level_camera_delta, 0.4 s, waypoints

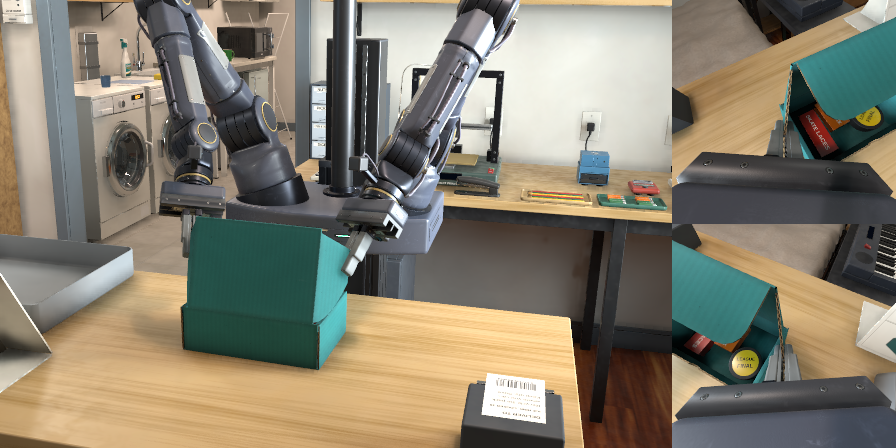R -245 399 1216, 6 71 -70, -96 -15 -24, 2. L 23 398 1136, -43 71 -55, -68 15 72, 2. Base. Camera 549, 0 28 96, 100 -1 0

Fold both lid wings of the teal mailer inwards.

R533507503491558484498 L474506520502443518498
